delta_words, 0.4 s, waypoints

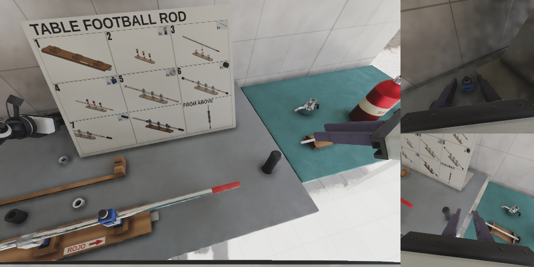R 332 362 288, -40 71 58, 82 0 57, 38. L -530 514 495, 10 57 81, 99 0 -11, 62. Base. Head 0 52. Camera 1351, 0 79 62, 100 0 0

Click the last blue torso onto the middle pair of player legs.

R right 0 L left 1 tipaway 0 close 40 B500500500 E500500
